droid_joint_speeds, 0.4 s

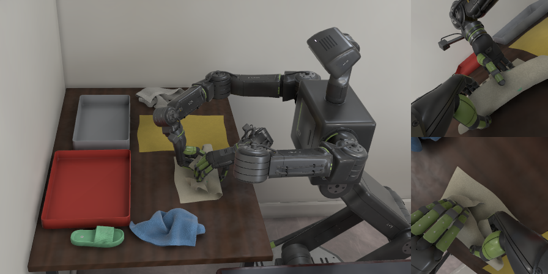R joints 85 16 -86 66 -70 105 -130, 419 -48 841, -91 1 -41, 41 11 -91, 19, tips 17 22 126, 21 59 126, 3 55 126, -13 52 123, -27 51 110. L joints 102 18 -111 132 39 -95 120, 412 23 837, 28 0 -96, -96 0 -28, 64, tips 15 -7 124, 21 -86 126, 4 -85 125, -13 -86 122, -27 -86 109. Torso joints 285. Base. Camera 640 1390 1935, -12 -82 -56, -99 11 6

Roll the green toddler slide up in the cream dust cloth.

[0.00, 0.00, 0.00, 0.00, 0.00, 0.00, 0.00, 0.95, 0.000, 0.000, 0.000, 0.000, 0.000, 0.000, 0.000, 0.000, 0.000, 0.000, 0.000, 0.000, 0.000, 0.000, 0.000, 0.00, 0.00, 0.00, 0.00, 0.00, 0.00, 0.00, 0.53, -0.001, -0.010, 0.000, 0.000, 0.013, 0.000, 0.000, 0.014, 0.000, 0.000, 0.016, 0.000, 0.000, 0.015, 0.001, 0.000, 0.000, 0.000, 0.000]
